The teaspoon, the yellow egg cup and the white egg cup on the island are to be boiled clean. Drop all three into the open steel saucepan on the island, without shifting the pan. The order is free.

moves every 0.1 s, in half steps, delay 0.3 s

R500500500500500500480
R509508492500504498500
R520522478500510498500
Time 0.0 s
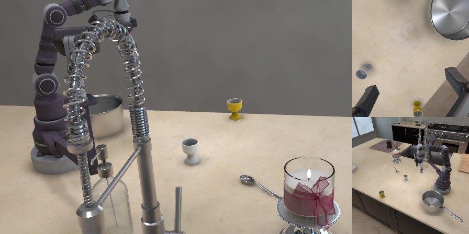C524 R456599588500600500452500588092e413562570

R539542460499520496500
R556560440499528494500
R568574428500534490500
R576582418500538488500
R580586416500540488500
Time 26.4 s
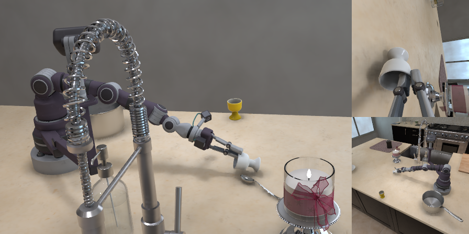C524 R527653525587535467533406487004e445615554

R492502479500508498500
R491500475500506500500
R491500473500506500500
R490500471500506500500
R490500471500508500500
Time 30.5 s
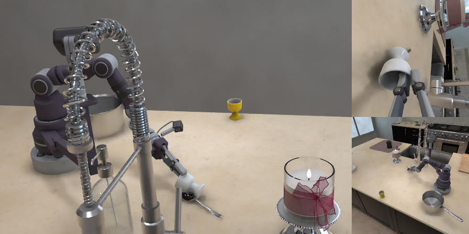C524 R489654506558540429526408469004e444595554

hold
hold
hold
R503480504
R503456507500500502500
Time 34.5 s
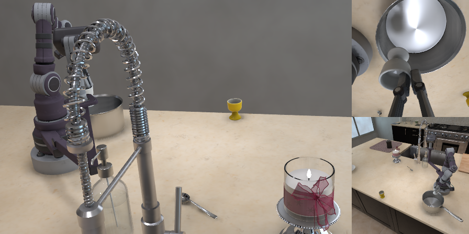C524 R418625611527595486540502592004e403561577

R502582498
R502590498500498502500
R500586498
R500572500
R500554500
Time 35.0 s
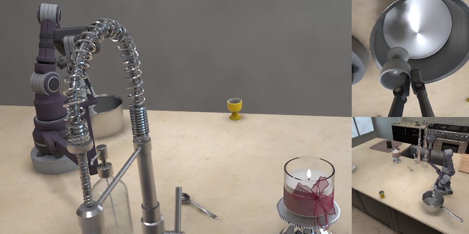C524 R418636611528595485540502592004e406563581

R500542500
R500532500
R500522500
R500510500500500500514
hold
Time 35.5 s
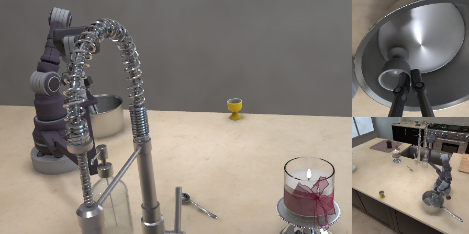C524 R418649610527595486539503592004e411568589

R500500500
hold
hold
hold
hold
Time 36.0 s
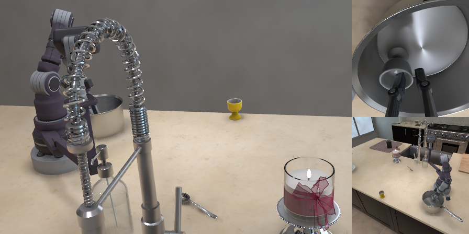C524 R418651610527595486539503592020e411570591

hold
R500478500
R500454500
R500418500
R507396495496494499500
R530396478488480500500
R561412458480462500500
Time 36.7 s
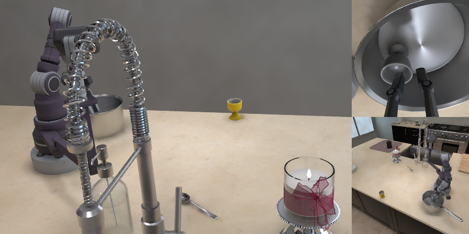C524 R418647610527595486539503592020e411568589

R588446438470448502500
R606474425462438503500
R613494419458432504500
R616502417456430504500
R616504415454430507500
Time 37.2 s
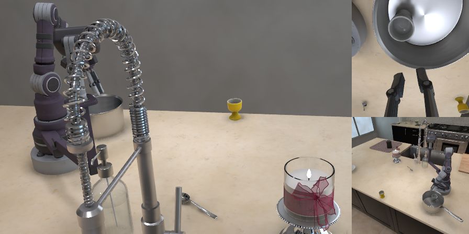C524 R428630604530594482519513597020e405561576

R616506413453430509500
R611508408449432512500
R605510401449430512500
R598514394446430514500
R588518387446430516504
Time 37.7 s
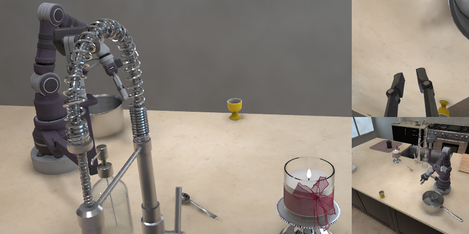C524 R451630587537588471472541587020e409561575

R581524383443432519500
R572528378443434519500
R564530374441436521500
R557532371441438523500e556528475
R548534369442442525500
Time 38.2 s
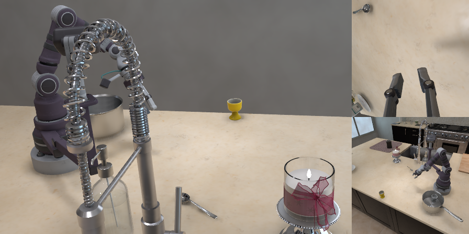C524 R470634566544580459433560545024e417564574

R544536367440444526500
R536538367440446528500
R531540366441446530500
R527542365441450530500
R523542365441452530500
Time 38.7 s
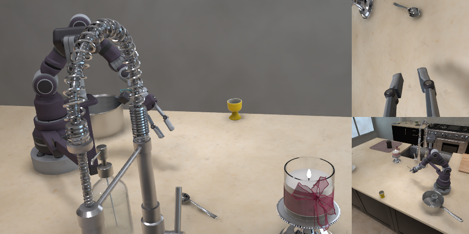C524 R481641540551570449416553489024e429570570

R520542368441456530500
R517538377445460531500
R515532397452466527500
R512524422463474521500
R507516452478484512500
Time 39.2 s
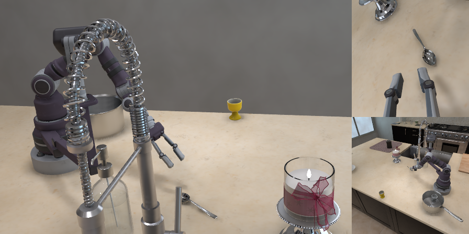C524 R487650513556558441419522445024e440582561

hold
hold
hold
hold
R506512491500500500496
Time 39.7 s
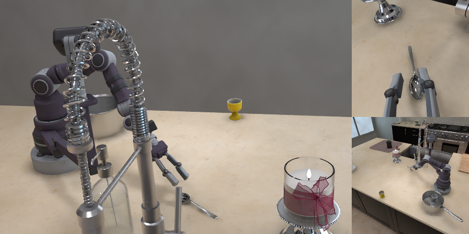C524 R488654500558553438427500432024e443592555

R515526481
R523538471
R527544468498500500500
R523540471
R520536478
R515530483
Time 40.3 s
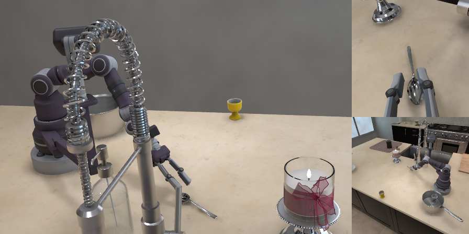C524 R490657498558553438427500432020e444596553

R512526488
R509518492
R503510495
hold
hold
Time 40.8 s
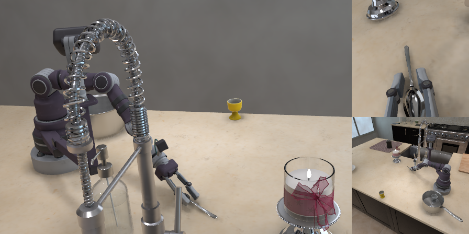C524 R494664493558553437427499432020e444607549

hold
R500500500500500500480
hold
hold
hold
hold
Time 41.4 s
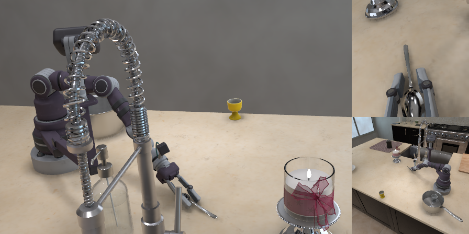C524 R495665492558553437427500432020e444608548

hold
hold
hold
hold
hold
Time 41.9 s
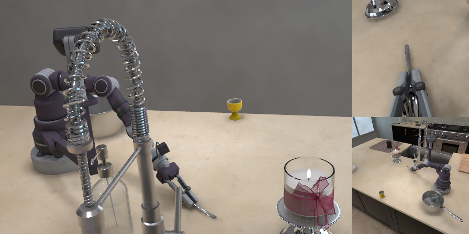C524 R495665492558553437427500432005e444608548

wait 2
R497478507502498500500
R494456513504498499500
R493430526507496497500e497416515
R491418540513496493500
R501426569519492490500
R510442596522490486500
R521466620527488483500
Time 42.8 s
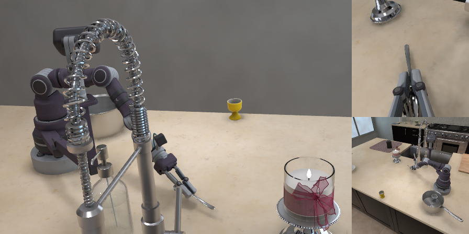C524 R494658495559554439427502431005e444602550

R527484633529486480500
R531494639531486480500
R531498643531486480500
R531498643531486480500
R529500643533484480500
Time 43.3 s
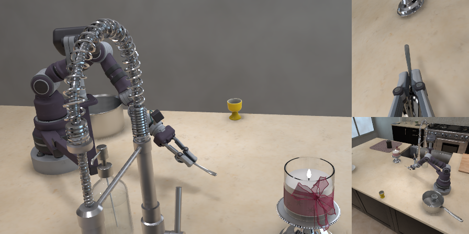C524 R497649516569555453434521428005e441586557

R525500644533484480500
R521502643535484481500e498500531
R517504643535484483500e499502529
R511506644538484487500
R507508645539482489500
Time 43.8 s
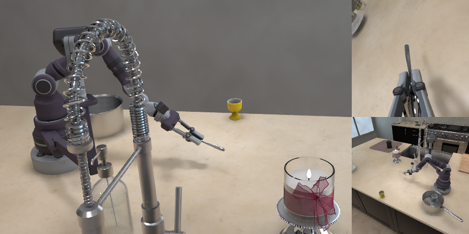C524 R503649544580553472446545429005e441584566

R503510644541482490500
R497512643543480492500
R492514642544480494500
R487516643546480495500
R484516641546480495500
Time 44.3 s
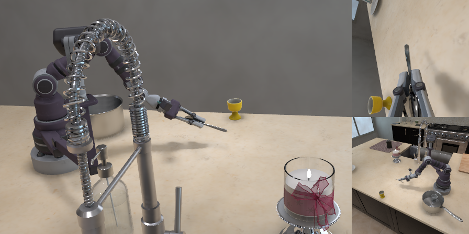C524 R505650573587549496458568439005e440585573

R482516642546478495500
R484518639546478497500e507546527
R498520631542480496500
R518520617536484497500
R544522589526488497500
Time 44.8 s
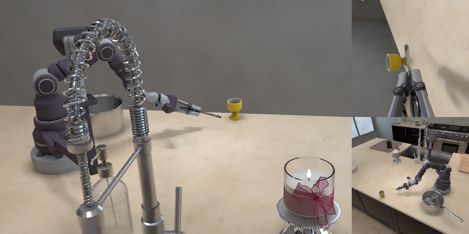C524 R502653602587543523469585459005e441591579

R561522562
R564520537
R557516522502498500500
R537508511
hold
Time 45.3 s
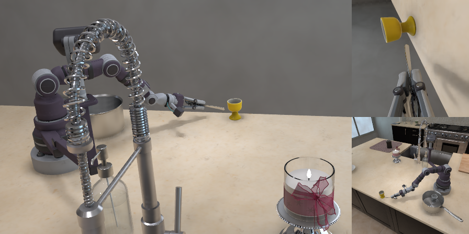C524 R509658623585535539473593474004e442605585

hold
R504500499
hold
hold
R500500500
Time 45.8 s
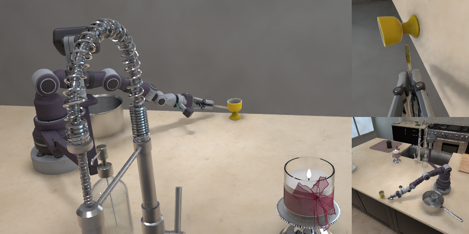C524 R515659625585535539473593475005e440616586

R503500495
R508502490500502500500
R515502483500504500500
R516504479500506500500
R516504477498506502500
R514502479498506500500
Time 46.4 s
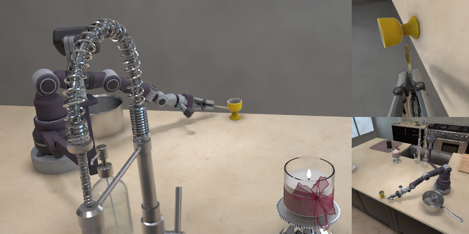C524 R515659624585535539473593475005e440617585

R511502482498506500500
R508502486500510500500
R504502487500516500500
R500500490500520500500
R499500486500522500500
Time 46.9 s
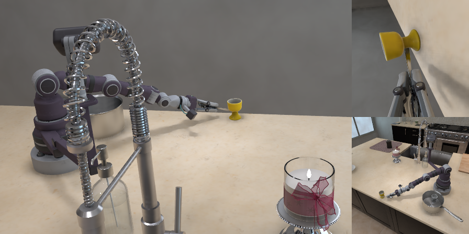C524 R518660620586535536472593475004e440621584

R499500482500524500500
R499500482500524500500
R498500480500524500500
R496500478500524500500
R496502476500524500500
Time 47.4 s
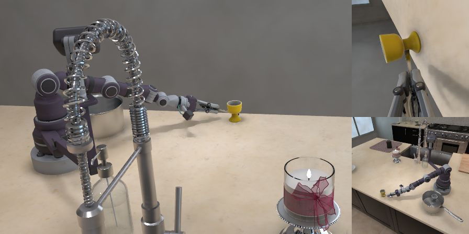C524 R519660617590536524469593479005e438622586

R496500476500524500500e497498505
R496502478500520500500e500496502
R499502484500516500500e502494500
Re502498498
R502500498
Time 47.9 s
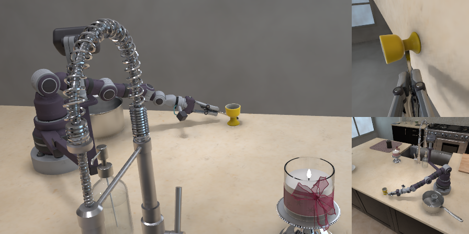C524 R518660613593536509466593485005e436624588

hold
hold
hold
hold
hold
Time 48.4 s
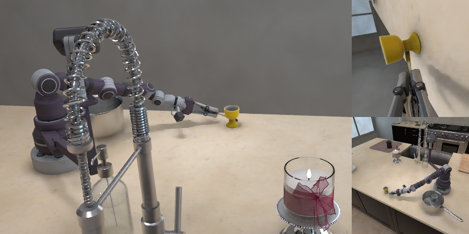C524 R518660610593536503465593487004e436624589

R500500500
hold
hold
hold
R499500496500506500500
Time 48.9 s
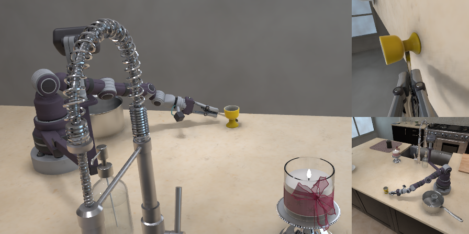C524 R518660610593536503465593487004e436624589

R496502491500510500500
R493502483500518500500
R492502477500522500500e504496497
R487502472500528500500e504494497
R482500469500530500500e504494499
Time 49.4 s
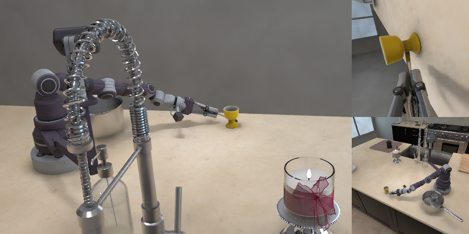C524 R517660610594535500465593488004e436624589

R478500468500534500500e499496504
R475498466500534500500
R471500467500534500500
R469500465498534500500
R467500468498532500500
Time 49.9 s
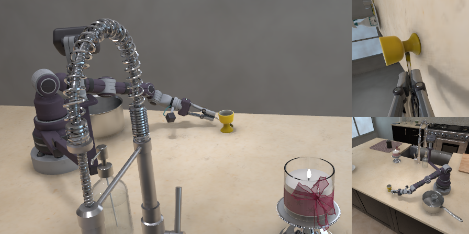C524 R514660604592535482463593496004e436623589

R468500471500526500500e497496507
R469500477
R469500477500510500500
R473500477500508500500
R479498477
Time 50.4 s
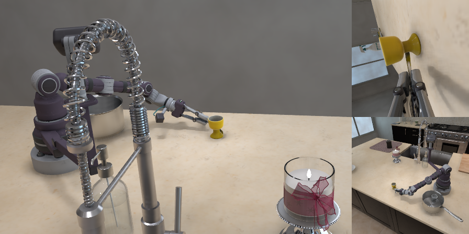C524 R508661598586535462463593503004e434623592

R487498486
R495498493498502500500
R497500496
hold
hold
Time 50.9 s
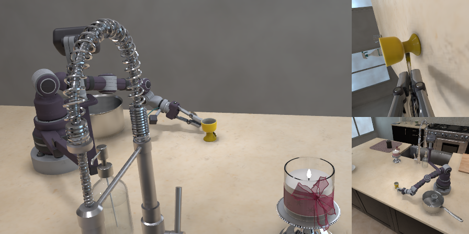C524 R503660594584536459463593505004e437620589

hold
R493496518506494501500
R488488533515488501500
R481472548521484502500
R479454551525486505500
R481438540526492507500
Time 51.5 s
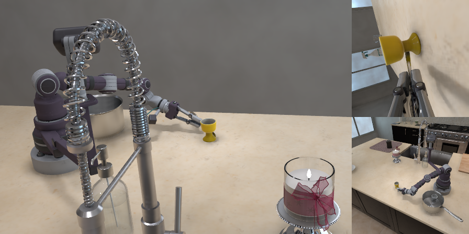C524 R503660595584536460463593505004e437620589

R486428525524500510500
R489424518522504510500e506434499
R488412512525508514500e492410510
R484394513530514517500e480388512
R469386510539522525500e465380511
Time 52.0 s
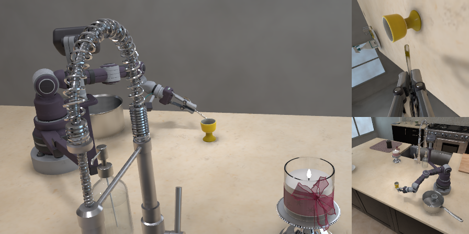C524 R499650603585546473458589518004e441611585

R450390514549530535500e455386509
R428412518559538542500e449404508
R412436521562544547500e449424508
R403458523560550550500e454442507
R399472523557552552500e458456506
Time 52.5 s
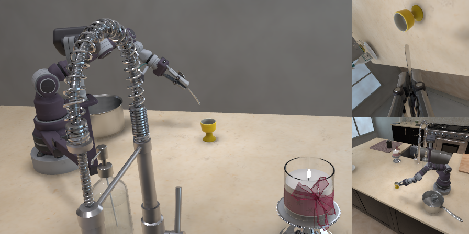C524 R493629606573565477449573545004e437591587

R394480522553556555500e464466505
R390484521550560558500e471470499
R386490520544562559500e478474492
R383494518538562562500e488474480
R381500517530562563500e500476465
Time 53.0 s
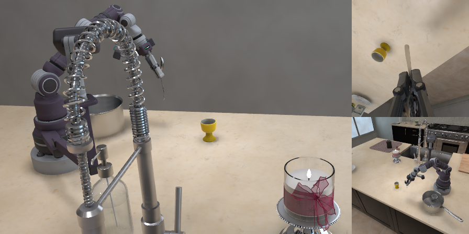C524 R474621610539592489455529584004e428578588

R379506515525562565500e513482451
R377510515519562566500e529492439
R374510514513562567500e543506429
R374512514507560568500e557524424
R378518513505556568500e563546425
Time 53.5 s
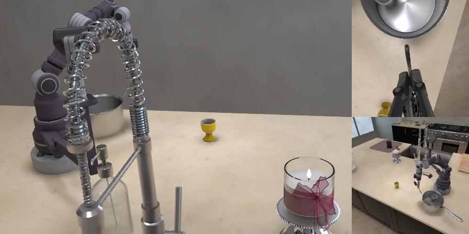C524 R450621614496600505493495600004e426573583

R398524511503546558500e561556433
R432532509504532540500e548552452
R463532507502518522500e529538472
R485524505
hold
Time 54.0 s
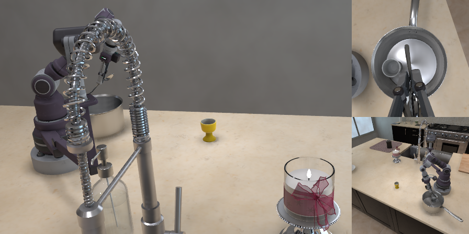C524 R427625616457589517534498594004e436578569

hold
hold
hold
R496518503
R495540505500498502500
R495566505
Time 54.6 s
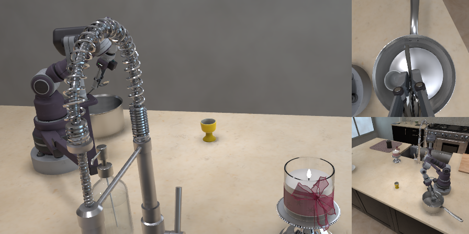C524 R424629617453586520539500592004e440583566

R497582505
R498588502
R498586500
R500570500
R500554500
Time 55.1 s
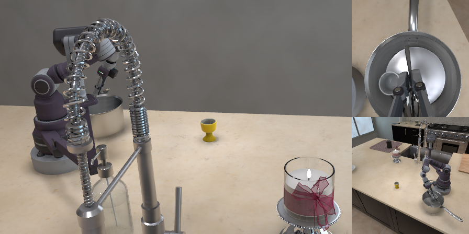C524 R423638618452585520538500593004e442588567

R500542500
R500534500
R500522500
R500510500500500500514
R500504500500500500510
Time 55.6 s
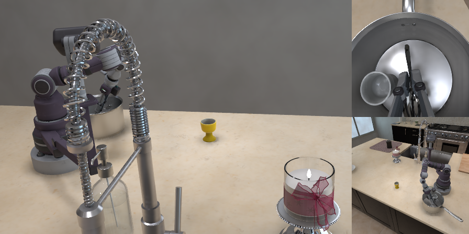C524 R423652618452585520538500593004e445595568

hold
hold
hold
hold
hold
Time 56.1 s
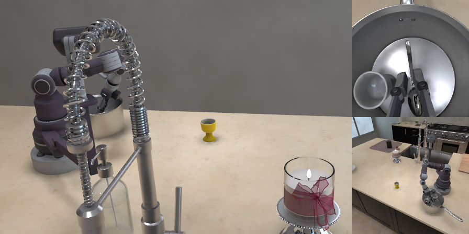C524 R423654618452585520538500593014e445597568

hold
R504478497500500498500
R509456496499500494500
R515422493496500491500
R521400492496500489540e476434492
R534388485495498483540e466422492
R549390478496496478540
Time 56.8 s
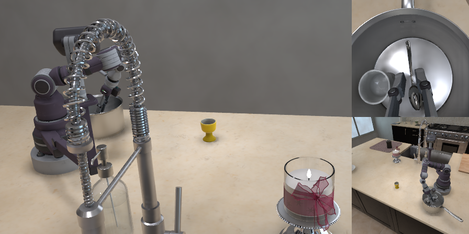C524 R424650618453586520538499593016e445595568

R573414466498490470540
R595444453499486464540
R612472446500480457540
R621488442500478455533
R625498440499476453500
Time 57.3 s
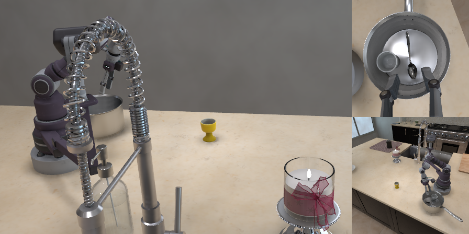C524 R433630613466593516535496594039e438580566

R626502437497478454500
R626508437495478454500
R626514437495478454500
R627520439493476454500
R625526440491476455500
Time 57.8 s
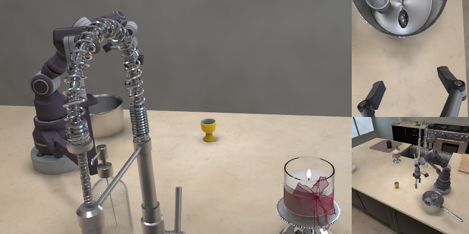C524 R457628601493599513518488598077e432573565

R623530440489478455500
R623534440489478455500
R619538443489480455500
R612538446488482459500
R591532456489486465500
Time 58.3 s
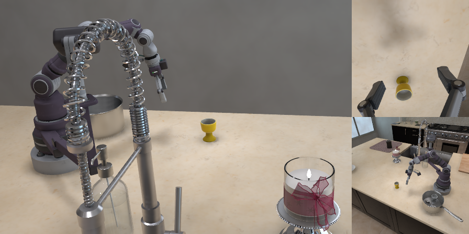C524 R482633589521597510499490599077e435575563

R569524466491488473500
R541514480
R522508488
hold
hold
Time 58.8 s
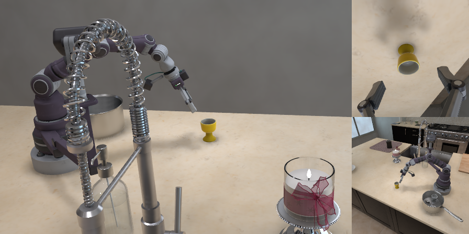C524 R501640580543590507486498599077e440582562

R500500500
hold
R504510501
R515528503
R525548503
R534562506
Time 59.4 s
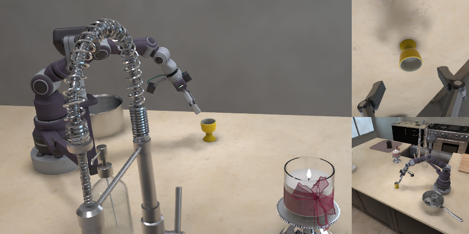C524 R503640579545589507485500599077e441584562

R533564504
R529560505500498498500
R527552503
R525546503500500498500
R519536504
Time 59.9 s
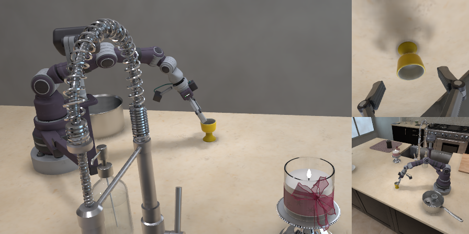C524 R508649580545589507485500599077e444592565

hold
hold
hold
R500500500500500500460
R500500500500500500460
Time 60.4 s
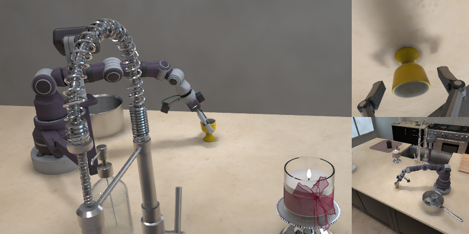C524 R512658580545589507485500599077e446604570

R500500500500500500460
R500500500500500500460
R500500500500500500460
R500500500500500500460
R500500500500500500460
